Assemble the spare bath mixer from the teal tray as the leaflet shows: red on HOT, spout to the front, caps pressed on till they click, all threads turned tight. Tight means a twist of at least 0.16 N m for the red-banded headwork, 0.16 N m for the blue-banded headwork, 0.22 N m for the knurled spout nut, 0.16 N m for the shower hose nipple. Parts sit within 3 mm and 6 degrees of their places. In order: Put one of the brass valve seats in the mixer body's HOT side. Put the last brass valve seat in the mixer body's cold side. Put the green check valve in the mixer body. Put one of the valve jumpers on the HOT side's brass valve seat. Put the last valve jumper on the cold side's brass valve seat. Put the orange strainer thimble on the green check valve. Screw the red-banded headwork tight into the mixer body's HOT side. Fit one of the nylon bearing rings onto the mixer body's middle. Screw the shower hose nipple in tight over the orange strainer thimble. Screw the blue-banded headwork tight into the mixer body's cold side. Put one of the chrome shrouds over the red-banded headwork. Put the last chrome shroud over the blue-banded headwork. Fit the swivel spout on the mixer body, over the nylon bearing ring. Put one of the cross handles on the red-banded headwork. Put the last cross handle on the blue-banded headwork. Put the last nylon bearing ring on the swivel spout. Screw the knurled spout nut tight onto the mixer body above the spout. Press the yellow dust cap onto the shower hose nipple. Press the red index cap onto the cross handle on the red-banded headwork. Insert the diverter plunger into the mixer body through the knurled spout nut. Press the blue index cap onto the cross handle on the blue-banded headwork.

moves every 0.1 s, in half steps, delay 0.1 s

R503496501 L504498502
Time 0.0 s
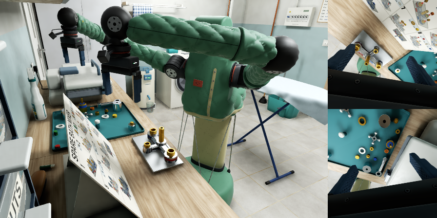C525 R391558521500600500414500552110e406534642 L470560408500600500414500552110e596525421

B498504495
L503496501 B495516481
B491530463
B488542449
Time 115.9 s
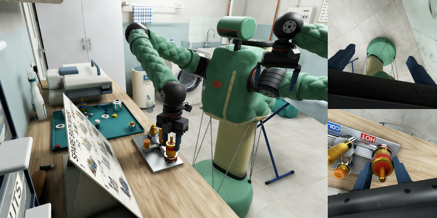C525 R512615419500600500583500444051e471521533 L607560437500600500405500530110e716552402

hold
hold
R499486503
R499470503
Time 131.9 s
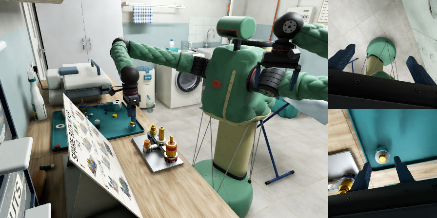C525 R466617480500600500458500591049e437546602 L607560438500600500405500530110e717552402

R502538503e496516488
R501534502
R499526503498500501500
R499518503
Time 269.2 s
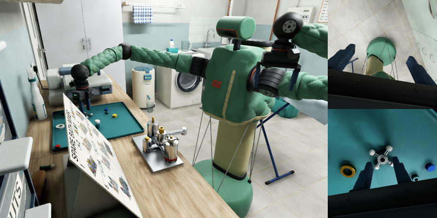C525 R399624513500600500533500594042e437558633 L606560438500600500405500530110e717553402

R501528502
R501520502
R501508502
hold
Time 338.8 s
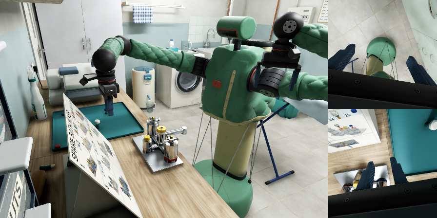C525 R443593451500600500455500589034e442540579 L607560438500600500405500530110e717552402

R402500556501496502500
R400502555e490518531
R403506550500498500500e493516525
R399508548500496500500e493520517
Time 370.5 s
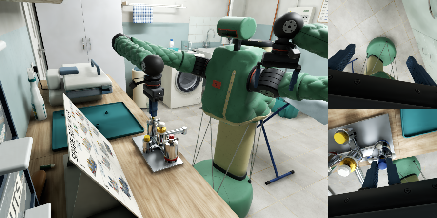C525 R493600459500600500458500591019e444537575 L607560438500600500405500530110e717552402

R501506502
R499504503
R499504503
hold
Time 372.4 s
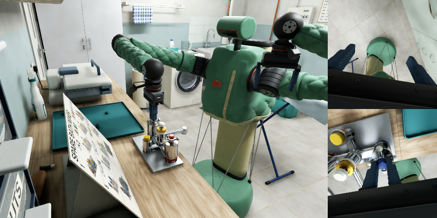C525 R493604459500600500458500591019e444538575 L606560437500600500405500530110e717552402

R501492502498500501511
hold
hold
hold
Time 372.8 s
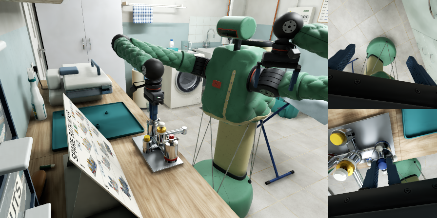C525 R493603458500600500458500591030e444537575 L606560438500600500405500530110e717552402

hold
hold
hold
R501486504
R501472504
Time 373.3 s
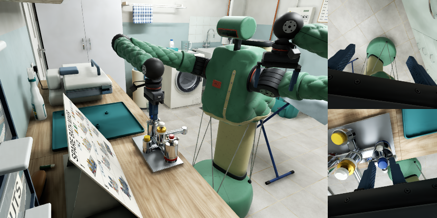C525 R493603458500600500458500591030e444537575 L606560438500600500405500530110e717552402

R501448504
R500430507500500500540
R502420520500500500540e510468510
R505422535500500500540e506470523
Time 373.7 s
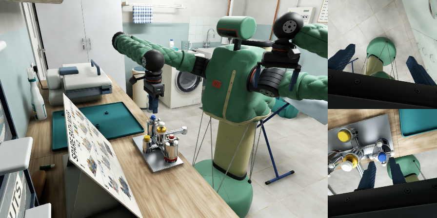C525 R493591459500600500458500591031e445531577 L607560438500600500405500530110e717552402

R508434558500500500540e500476539
R510452571500500500540e497484548
R509466569500500500540e495492549
R508480560e496498539
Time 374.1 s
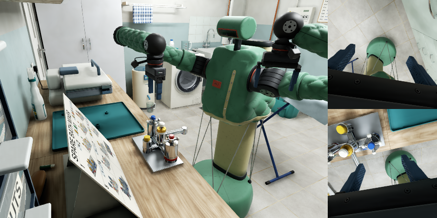C525 R495579472499600499458500591099e445527589 L607560438500600500405500530110e717552402

R507490541
R507494527
R502496513
hold
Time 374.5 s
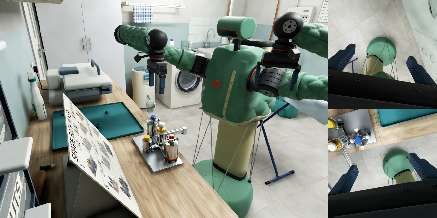C525 R496577479499600500458500591110e444526594 L607560438500600500405500530110e717552402

R501498504
hold
hold
hold
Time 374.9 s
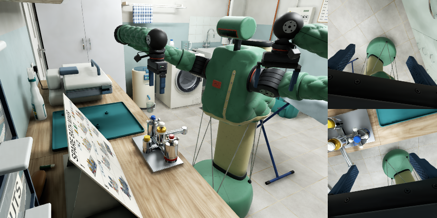C525 R496577479500600500458500591110e444526594 L606560438500600500405500530110e717552402

hold
hold
hold
hold
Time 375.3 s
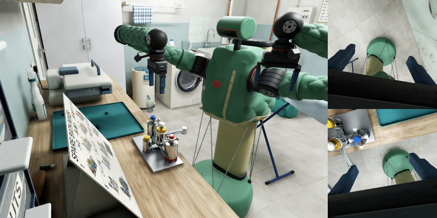C525 R496577479500600500458500591110e444526594 L607560438500600500405500530110e717552402

done
